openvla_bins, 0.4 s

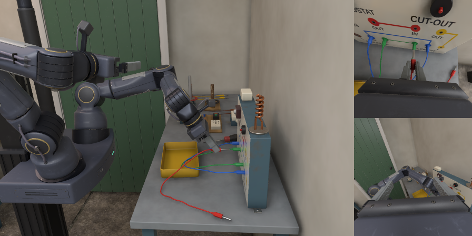R -161 -154 816, 41 -22 88, 90 22 -37, 110. L 139 106 1064, 62 75 25, -5 36 -93, 13. Base. Camera 625, -5 -93 -36

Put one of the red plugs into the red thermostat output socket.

128 128 128 128 128 128 255 142 89 185 128 136 131 0 128 128 128
